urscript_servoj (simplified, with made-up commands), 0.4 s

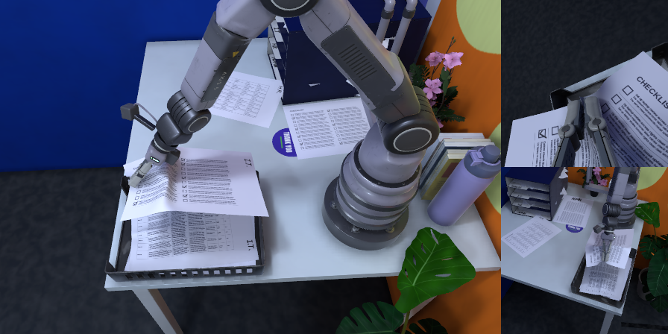R joints 1 36 118 143 15 48, 512 18 224, 62 14 -77, -9 -97 -25, 2. Camera 305 467 857, -3 -59 -81, -100 5 0
servoj([0.0258, 0.6231, 2.0515, 2.4916, 0.2626, 0.8361])
rq_move(251)

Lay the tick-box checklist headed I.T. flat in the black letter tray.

servoj([0.0169, 0.8807, 1.9223, 2.7804, 0.3747, 0.5826])
